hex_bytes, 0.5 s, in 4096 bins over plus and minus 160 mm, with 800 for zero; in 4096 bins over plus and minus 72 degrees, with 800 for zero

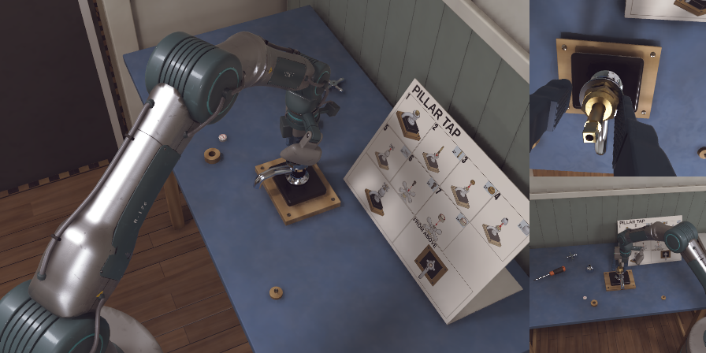R 70 1062 932, 0 100 0, 19 0 -98, 52. Base. Camera 2000, -1 77 64, 100 1 0

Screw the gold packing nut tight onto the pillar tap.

8017F28068058037FDB53800800800
